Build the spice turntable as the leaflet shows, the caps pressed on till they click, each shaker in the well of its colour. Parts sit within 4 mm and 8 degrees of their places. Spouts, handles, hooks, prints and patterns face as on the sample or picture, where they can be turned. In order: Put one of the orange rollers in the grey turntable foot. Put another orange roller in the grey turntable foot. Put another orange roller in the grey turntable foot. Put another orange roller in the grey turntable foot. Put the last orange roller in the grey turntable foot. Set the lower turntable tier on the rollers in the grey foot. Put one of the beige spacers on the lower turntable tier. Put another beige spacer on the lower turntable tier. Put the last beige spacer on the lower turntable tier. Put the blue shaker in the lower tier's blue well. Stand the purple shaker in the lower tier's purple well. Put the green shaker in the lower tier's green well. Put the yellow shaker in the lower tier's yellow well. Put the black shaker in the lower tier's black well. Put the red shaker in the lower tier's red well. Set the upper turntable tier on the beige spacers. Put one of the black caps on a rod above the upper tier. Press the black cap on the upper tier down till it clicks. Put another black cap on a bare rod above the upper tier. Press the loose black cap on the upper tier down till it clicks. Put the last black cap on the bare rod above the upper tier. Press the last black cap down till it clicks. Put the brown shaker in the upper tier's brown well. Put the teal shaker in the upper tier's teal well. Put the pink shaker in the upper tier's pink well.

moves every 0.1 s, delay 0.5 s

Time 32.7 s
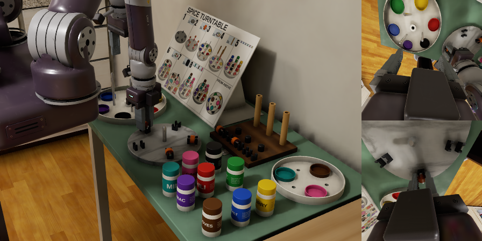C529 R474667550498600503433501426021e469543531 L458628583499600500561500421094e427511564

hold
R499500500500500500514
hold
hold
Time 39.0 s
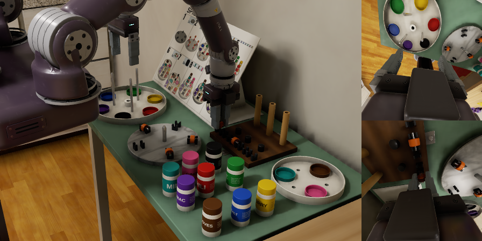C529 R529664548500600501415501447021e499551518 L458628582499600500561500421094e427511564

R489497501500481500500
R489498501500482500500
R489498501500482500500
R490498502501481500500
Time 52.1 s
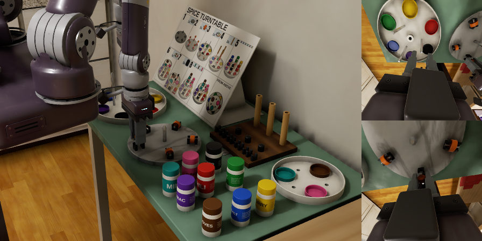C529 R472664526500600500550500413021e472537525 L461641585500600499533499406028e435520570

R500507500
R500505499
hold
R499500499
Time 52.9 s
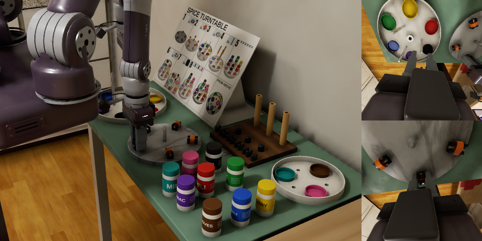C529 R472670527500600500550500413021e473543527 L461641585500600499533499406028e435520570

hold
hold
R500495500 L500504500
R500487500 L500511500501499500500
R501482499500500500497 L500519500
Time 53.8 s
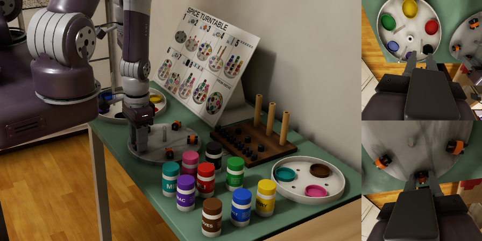C529 R472668527500600500550500413035e473542527 L461642585500600500534500406028e435521570

R542487484501500498500 L500514499
R547488482501500498500 L499509499
R549489482501500497500
R544490485501500497500 L499499500500500500472
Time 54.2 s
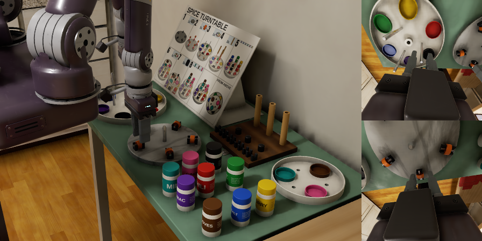C529 R476661525501600501550500413032e473535523 L461652585500600500534500406028e440528572

R537492489501500498500
R532493492501500498500
R529494494501500498500
R526495495
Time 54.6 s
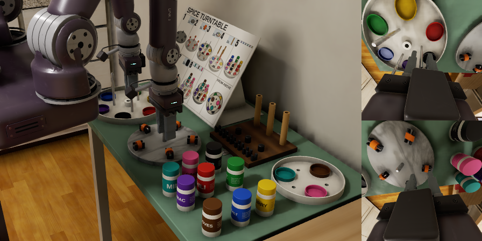C529 R494656519503600503550501413032e485530513 L461658585500600500534500406028e443534574

R525495496500500498500
R524495497
R527493499500500498500
R538491502501500498500
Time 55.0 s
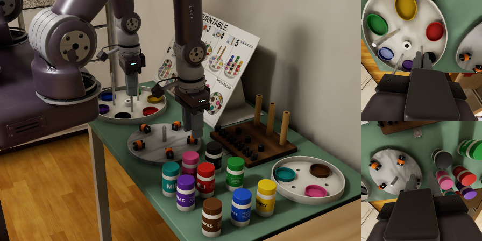C529 R511652516505600505550501414032e495527504 L461658585500600500534500406008e443534574

R547489506501501497500 L500498499
R550487511501500497500 L500492499
R549487516501500497500 L501486497500501500500
R547487519502500497500 L503481491501503500500
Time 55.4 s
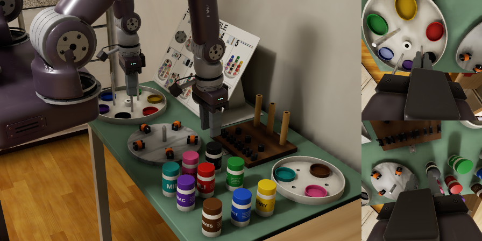C529 R522650514507600505550501414032e499526500 L461658585500600500534500406008e443534574

R545488521 L505478482501505500500
R545489523501500498500 L510477474500506500500
R543491522501500497500 L512479470500506500500
R537494519502500497500 L510484475500505500500
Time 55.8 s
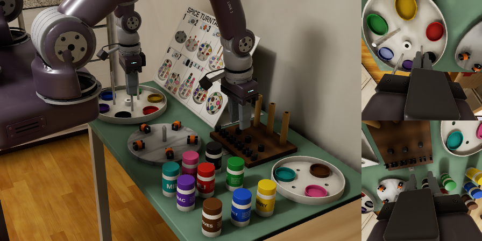C529 R543645518510599506550500414032e503528497 L462656585500600499534500406008e442533574

R527498515 L507488480500504500500
R516501510501500498500 L507489481500504500500
R507504505 L509489477501505500500
R501503502 L511487470501506500500
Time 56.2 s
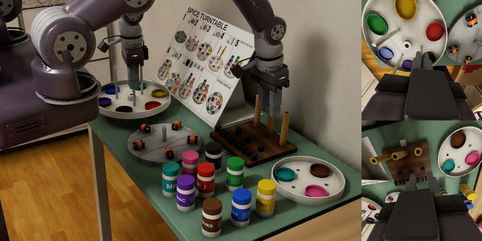C529 R563640528513599508550500413032e508536499 L465648577500600500527500404008e441526567

R499502500 L514485464500507499500
L516485461500508499500
L516487460500508500500
L515490462500507500500
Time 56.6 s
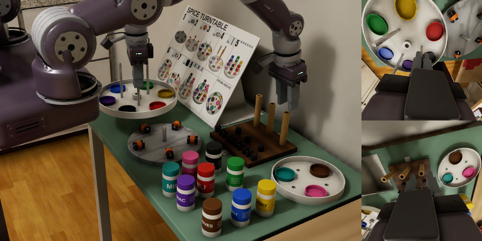C529 R573640533515598509550500413032e512546501 L469643567499600499521500402008e441522559

L514493467500506499500
L509495475500505499500
L507496481500504500500
L508497479501504500500
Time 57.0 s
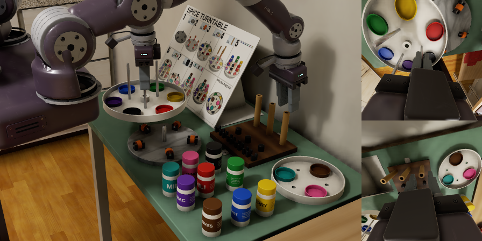C529 R574641533515598509550500413032e513548501 L476638552499600500510500401008e441519549

L511498473501505499500
L512500469500506499500
L511501472500505500500
L507503482500504500500
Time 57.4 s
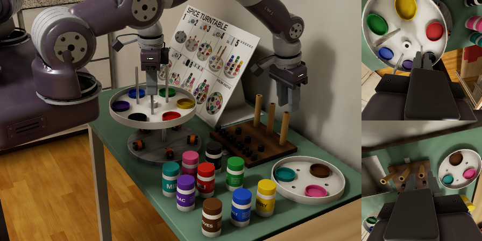C529 R574641533515598509550500413032e513548501 L481636539500600499502499400008e443520540

L503504491
L500503497
L498501500
hold
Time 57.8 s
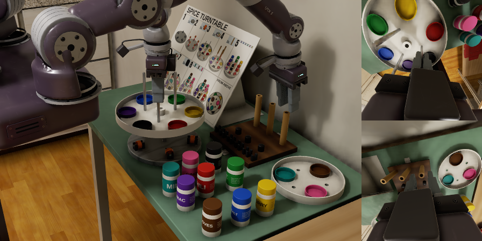C529 R574641533515598509550500413032e512548501 L487636527499600500494500400008e445522534

hold
hold
hold
L499498501501500499500
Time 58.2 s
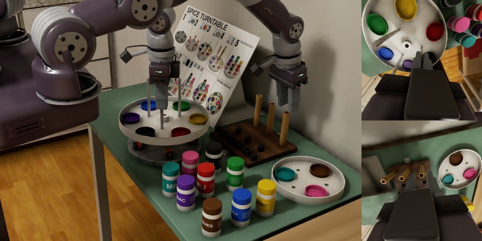C529 R574641533515598509550500413032e512548501 L488638523499600499492499400008e447525531

R498498501 L498498502
L497498501501500500500
hold
L499498500
hold
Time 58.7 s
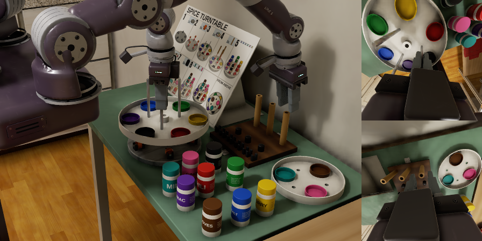C529 R574641533515598509550500413032e512548501 L488638523500600499492499400008e447525531

L499499501
R498499500 L499502502501500500500
L499506502
L499507502
L499507501
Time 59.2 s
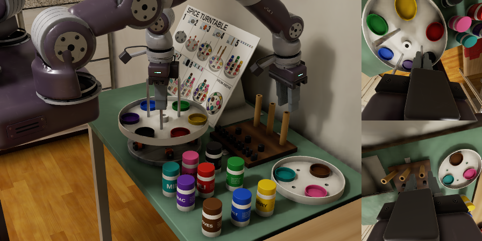C529 R574641534515598509550500413032e512548501 L488638524500600500491500400008e447525531

L499507501
L499508500
L499507500
L498507500
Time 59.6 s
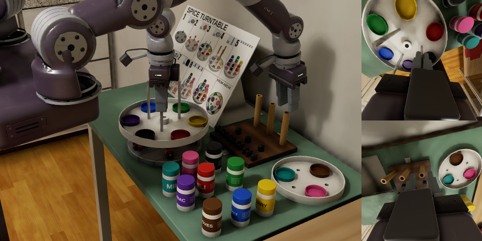C529 R574641534515598509550500413032e512548501 L488641524499600500491500400008e448526531

L498506501
L499504501
L499502500
hold
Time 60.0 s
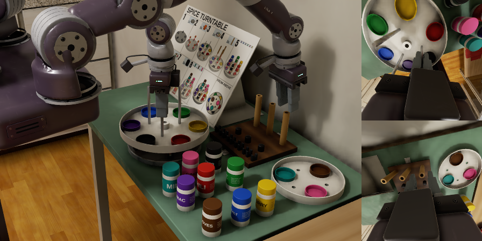C529 R574641534515598509550500413032e512548501 L488645524499600500491500400008e449529531

hold
hold
L499498501501500500500
L499499501500500500520
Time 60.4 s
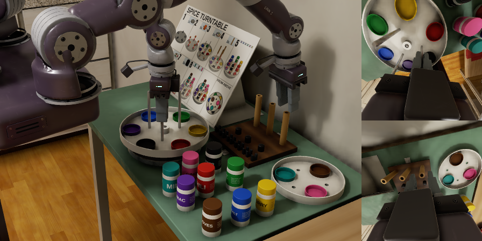C529 R574641534515598509550500413032e512548501 L488648524499600500492500400008e451531530

hold
hold
L498500500
L498497500
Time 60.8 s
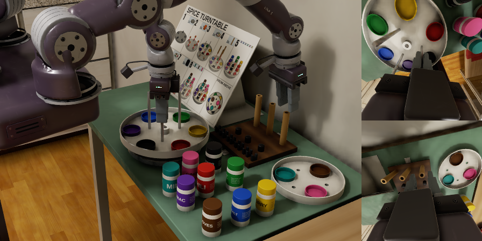C529 R574641534515598509550500413032e512548501 L488648524500600500492500400008e451532530

L498488500
L498479500
L498473500
L498473500500500500532
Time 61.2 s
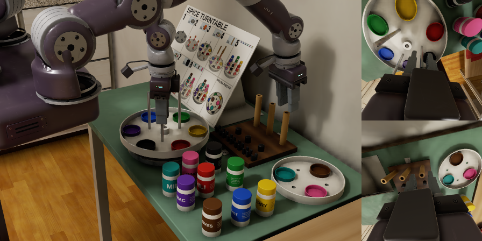C529 R574641534515598509550500413032e512548501 L489648524500600500492500400028e451532530

L498477501
L497482504
L494485512
R499501500 L489489522
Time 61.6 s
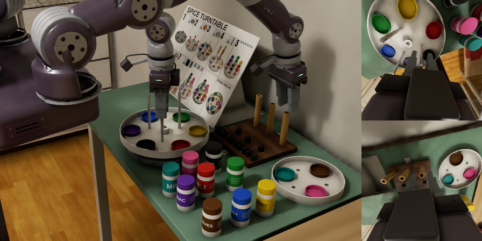C529 R574641534515598509550500413032e512548501 L488642524500600500491500400028e449528531

R499510501499501500500 L483492533
R499519502 L479494541
R499524502 L478496545
R499523500 L478498547
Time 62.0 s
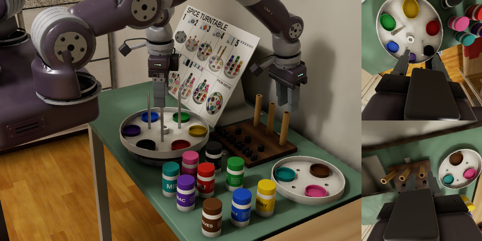C529 R574641534515598509550500413032e512548501 L488633526500600500491500400060e445522532

R499519499 L477498547
R498513499 L477498547
R498505500 L476498548
R498500500500500500468 L476498548
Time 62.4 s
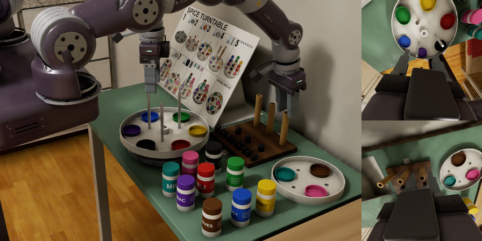C529 R574647534515599508549500413032e513552502 L481630540500600499491499400060e440517539

L477498548
R499499500 L477498547
L477498547502499500500
L479499543
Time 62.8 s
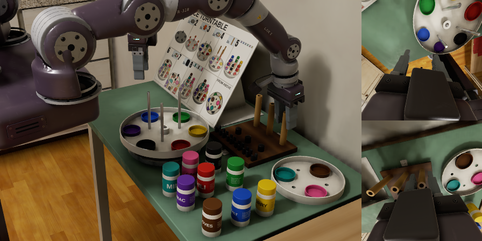C529 R574655534515599508549500413032e515558503 L471629560500600499491499400060e435513551

L482499536
R499496500 L486499528
R499489500 L491499518
R499482499 L495499510
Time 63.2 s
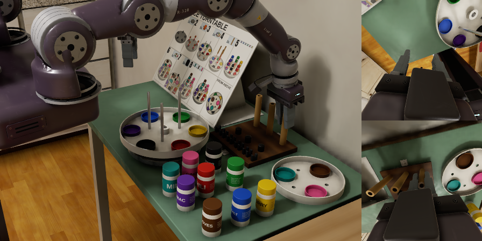C529 R574655534515599508549500413017e515559503 L462629580500600499492499400060e429512562

R499481499 L497499505
R497481500500499500500 L498499503
R490481501500498500500 L499499501500500500500
R481481501500496500500
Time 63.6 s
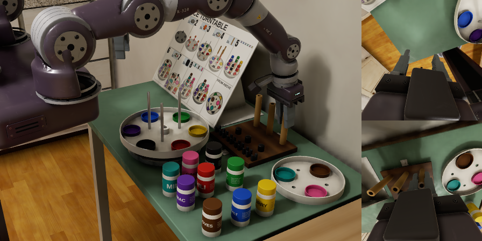C529 R574654534515599508549500413017e515559503 L455629595500600500492500400060e425512570

R468479502500494500500
R458477503500493500500
R452477504500493501500
R450479504499493501500
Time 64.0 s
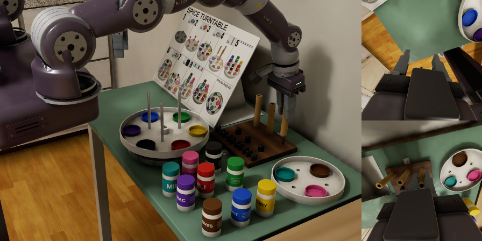C529 R573646534515598509550500414017e513553502 L454628597500600500492500400060e424513572

R450480505499492501500
R450480505500492501500
R449479504500492501500
R448479504500492501500
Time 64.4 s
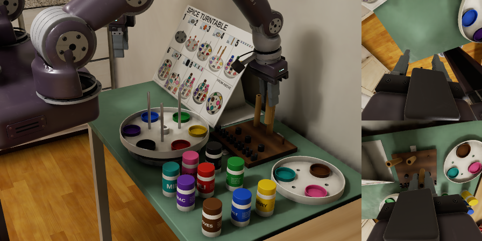C529 R559638535515598510557500418017e507537502 L454628597500600500492500400060e424513572

R448480504500492501500
R449480504500492501500
R449481504500492501500
R449482505500492501500
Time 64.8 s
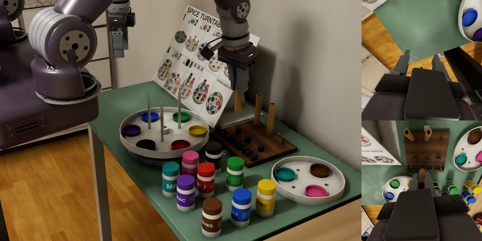C529 R538629537514598512566499425017e495522503 L454629597500600500492500400060e424513572

R449483505499492501500
R451485504499492501500
R459490503500494501500
R467494503500495501500
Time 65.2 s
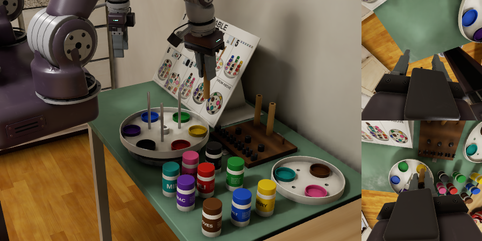C529 R516621539513598513574499433017e481510501 L454628597500600500492500400060e424513572

R475497502500496501500
R480499502500497501500
R477501502500497501500
R476504502500496500500
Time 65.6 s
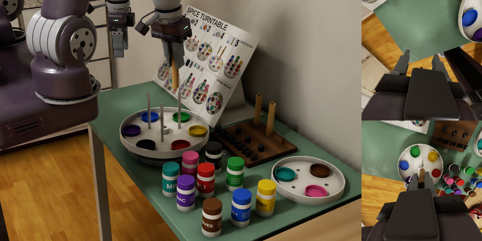C529 R495614541512598514581499442017e467503498 L454628597500600500492500400060e424513572

R483506501
R491507500
R496505499501499501500
R499503499
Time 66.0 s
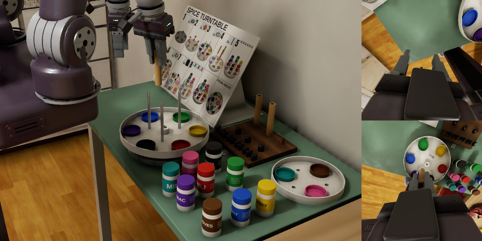C529 R485613542510598514584499446017e461501497 L454629597500600500492500400060e424513572

hold
hold
hold
hold
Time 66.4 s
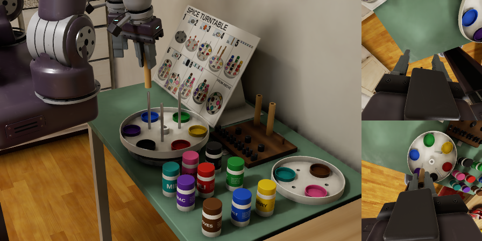C529 R479616542510598515586499449017e458501499 L454628597500600500492500400060e424513572

hold
R500499498 L500499498
hold
R500500499
L500499499
hold
R500500499
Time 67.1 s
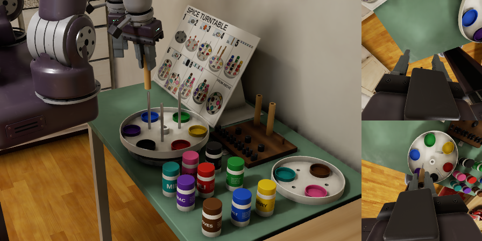C529 R479617542509598515586500450017e459502499 L454629597500600500492500400060e424513572

R500504498
R500508498
R500509498
R499510499
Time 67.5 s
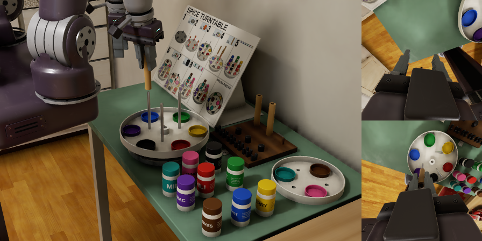C529 R479617542509598515586500450017e459502500 L454628596500600500492500400060e424513572

R499513498
R499517499
R500525499
R500532499
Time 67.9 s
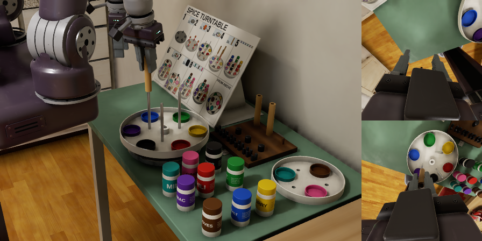C529 R479619542509598515586500450017e460503501 L454628596500600500492500400060e424513572

R499534499500500500500
R499533499
R499529498
R499523498
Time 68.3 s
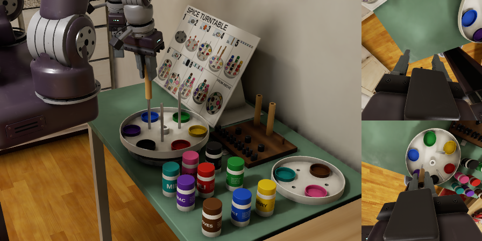C529 R479625542509598515586500450017e462506505 L454628596500600500492500400060e424513572

R499516498
R499509499
R499504499
R499502499
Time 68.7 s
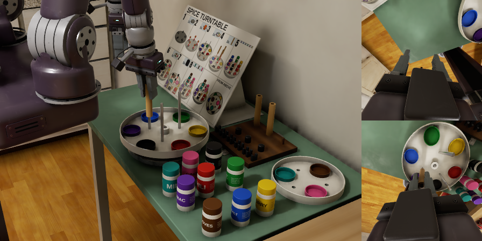C529 R479640542509599515586500450017e465518512 L454629597500600500492500400060e424513572

hold
hold
R500500499500500500516
hold
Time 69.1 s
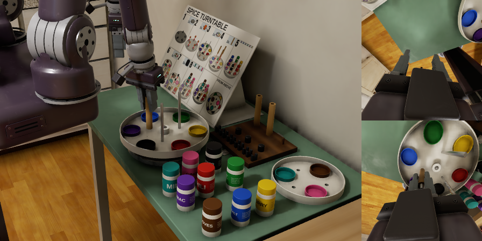C529 R479648542509598515586500450017e465526512 L454628597500600500492500400060e424513572

hold
hold
R499496499
R499487499
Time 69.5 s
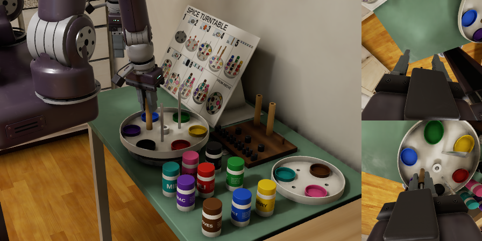C529 R479648542509598515586500450017e464526512 L454628596500600500492500400060e424513572

R500479499
R500473499
R500472499
R499477499
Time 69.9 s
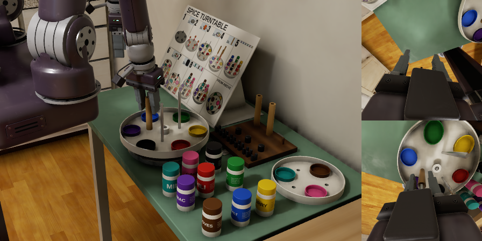C529 R479648542509598515586500450033e465527512 L454628597500600500492500400060e424513572

R503482499
R512485500500502500500
R522488500500503500500
R530491500500504500500
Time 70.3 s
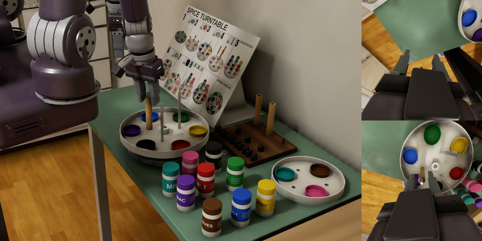C529 R479640542509598515586500450033e464519511 L454628596500600500492500400060e424513572

R532494501500504500500
R525496501500503500500
R520498500500502499500
R523498500500503499500
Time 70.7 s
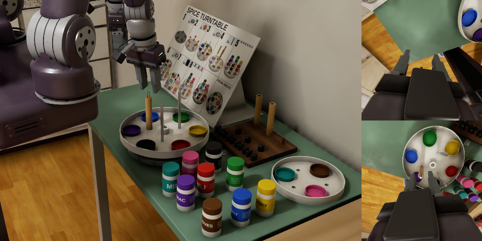C529 R481632542509598515586500449033e465511509 L454628597500600500492500400060e424513572

R531499500500504499500
R541501501500505500500
R548503502500505500500
R552504502500506499500
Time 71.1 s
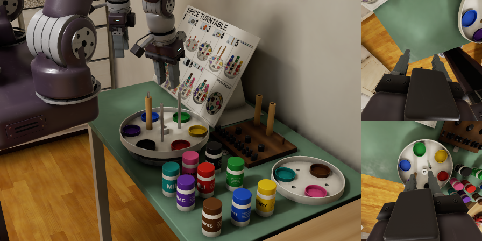C529 R494629543509599514583500444033e471511508 L454628597500600500492500400060e424513572

R552504502500506499500
R552505502500506499500
R552506502501506499500
R552507502501506499500
